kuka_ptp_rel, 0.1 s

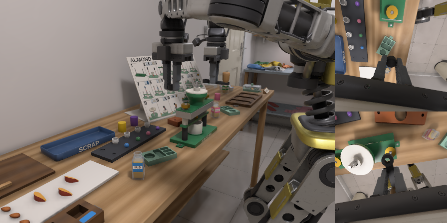R joints 107 22 -96 117 -75 83 106, 323 -28 1024, 0 0 -100, -22 -98 1, 15. L joints 109 50 -100 108 -77 92 -57, 418 210 1043, -1 1 -100, -91 41 1, 21. Torso joints 426. Base. Camera 231 891 1193, 27 -91 -31, -96 -28 0

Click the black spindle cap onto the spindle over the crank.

R: PTP_REL {A1 0.18, A2 -2.60, A3 1.93, A4 -4.01, A5 1.20, A6 1.70, A7 -7.81}
R: GRIP(0.0)
L: PTP_REL {A1 0.32, A2 -0.94, A3 0.49, A4 -0.93, A5 0.74, A6 0.78, A7 -1.30}
L: GRIP(0.2)
